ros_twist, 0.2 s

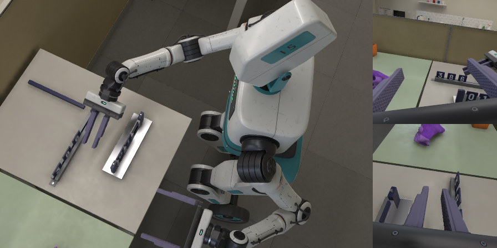R 572 200 126, 19 80 -57, 97 -24 0, 26. L 313 414 250, 99 -16 -7, -13 -95 28, 128. Base. Camera 310 633 1585, -3 -36 -93, -98 -18 10

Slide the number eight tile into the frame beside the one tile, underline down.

right_twist: {linear: {x: 0.019, y: 0.010, z: 0.003}, angular: {x: 0.00, y: 0.00, z: 0.00}}
right_gripper: {position: 0.026}
left_twist: {linear: {x: 0.000, y: 0.000, z: 0.000}, angular: {x: 0.00, y: 0.00, z: 0.00}}
left_gripper: {position: 0.128}
cmd_vel: {linear: {x: 0.000, y: 0.000}, angular: {z: 0.00}}
